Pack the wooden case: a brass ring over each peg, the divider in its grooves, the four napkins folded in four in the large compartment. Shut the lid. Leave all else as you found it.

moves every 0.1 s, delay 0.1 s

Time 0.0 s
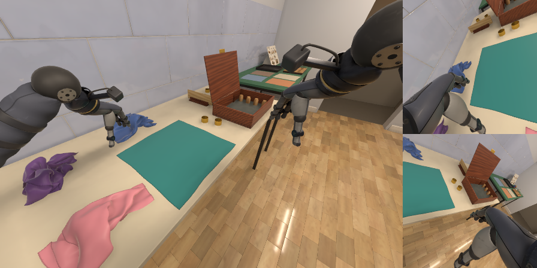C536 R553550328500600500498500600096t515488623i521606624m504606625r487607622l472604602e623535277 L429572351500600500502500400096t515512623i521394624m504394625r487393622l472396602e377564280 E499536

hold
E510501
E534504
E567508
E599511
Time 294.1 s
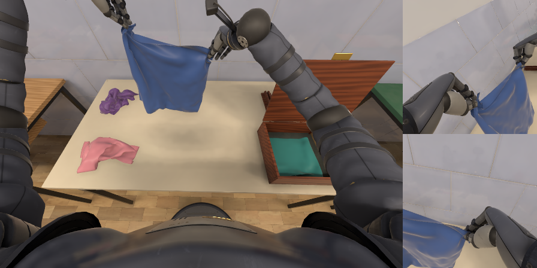C558 R508569383455585527518479596000t515543624i522550626m506547625r488547622l472549609e586577310 L441545381528591529454540421000t517463625i522450626m506453626r487453621l472451609e387563296 E500557

R505481508503499491500 L494507511498486497500
R505481509503499491500 L494507510498485497500
R505480509503499491500e498478506 L494507510498485497500
R505481508503500491500 L494507511497486497500
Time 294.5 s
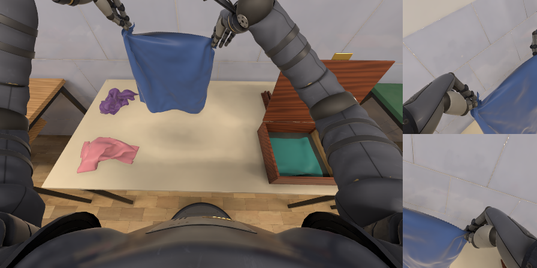C558 R511561387467589530513473595000t515543624i522550626m506547625r488547622l472549609e584569313 L438548386526591532474539412000t517463625i522450626m506453626r487453621l472451609e387564295 E500557

R506481508503500491500 L494507511497486497500
R505483507502499491500 L494506510498487498500
R504486506502499494500 L495505507498490499500
R502491504501500496500 L497503504499493499500
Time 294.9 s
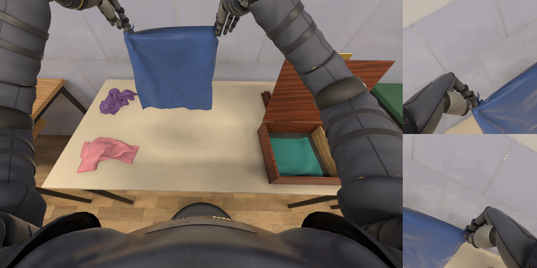C558 R514553391478592533508468594000t515543624i522550626m506547625r488547622l472549609e582560316 L436551391523591534494536407000t517462625i522450626m506452626r487453621l472451609e389564297 E500557

R501495501501500498500 L499501502
L500500501500499500500
hold
R501500500
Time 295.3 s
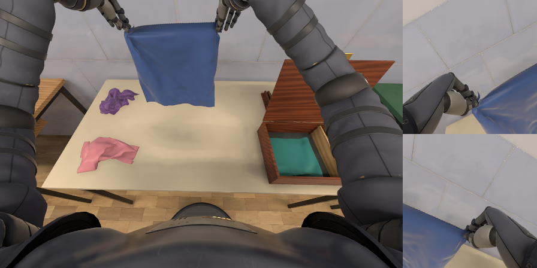C558 R514552391480592535508466594000t515543624i522550626m506547625r488547622l472549609e582558316 L435552392523591534499535406000t517462625i522450626m506452626r487453621l472451609e389564297 E500557

hold
hold
hold
hold
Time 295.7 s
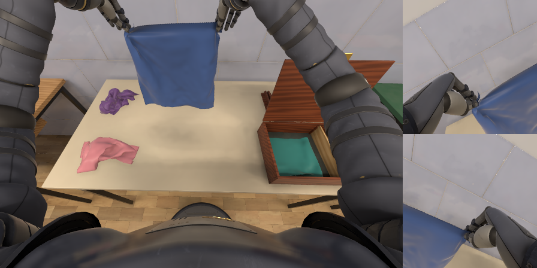C558 R514552391480592535508466594000t515543624i522550626m506547625r488547622l472549609e582558316 L435552392523591534499535406000t517462625i522450626m506452626r487453621l472451609e389564297 E500557

hold
hold
hold
hold
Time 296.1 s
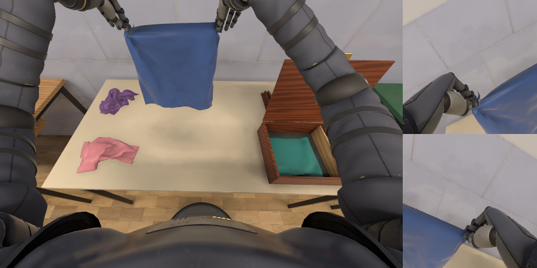C558 R514552391480592535508466594000t515543624i522550626m506547625r488547622l472549609e582558316 L435552392523591534499535406000t517462625i522450626m506452626r487453621l472451609e389564297 E500557

hold
hold
hold
hold
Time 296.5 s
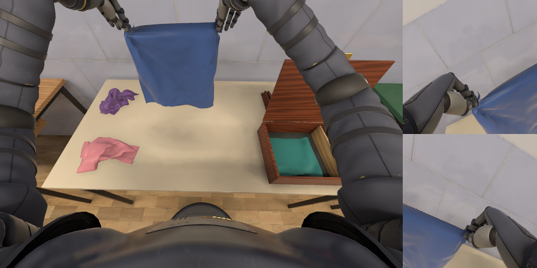C558 R514552391480592535508466594000t515543624i522550626m506547625r488547622l472549609e582558316 L435552392523591534499535406000t517462625i522450626m506452626r487453621l472451609e389564297 E500557

hold
hold
hold
hold
